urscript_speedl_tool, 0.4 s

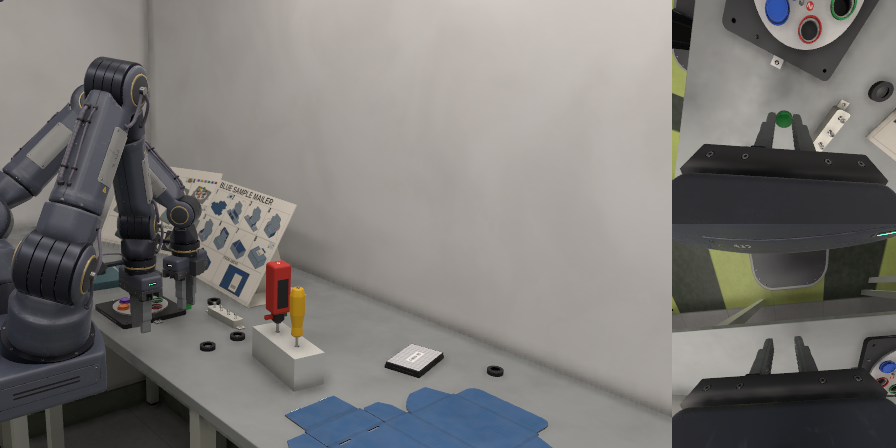R -398 575 1378, 0 100 0, -67 0 74, 30. L -339 587 1556, 1 100 0, 46 -1 89, 24. Base. Camera 651, 1 24 97, 100 -4 0

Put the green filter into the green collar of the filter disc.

speedl(in_tool([0.000, 0.002, 0.000, 0.00, 0.00, 0.00]), a=5) # right
rq_move(186) # right
speedl(in_tool([0.215, 0.084, -0.019, 0.01, 0.00, 0.53]), a=5) # left
rq_move(214) # left
set_base([0.000, 0.000, 0.000])
